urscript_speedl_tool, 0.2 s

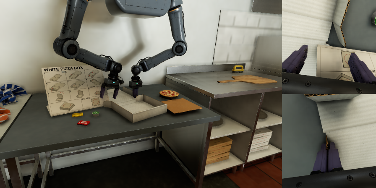R -36 446 1298, -1 100 0, -80 -1 -60, 6. L -216 393 1122, -25 96 -10, -74 -25 -63, 93. Base. Camera 461, 1 31 95, 100 -2 0

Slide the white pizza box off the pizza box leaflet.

speedl(in_tool([0.000, 0.000, 0.000, 0.00, 0.00, 0.00]), a=5) # right
rq_move(255) # right
speedl(in_tool([0.000, 0.006, 0.027, 0.00, 0.00, -0.02]), a=5) # left
rq_move(2) # left
set_base([0.000, 0.000, 0.00])
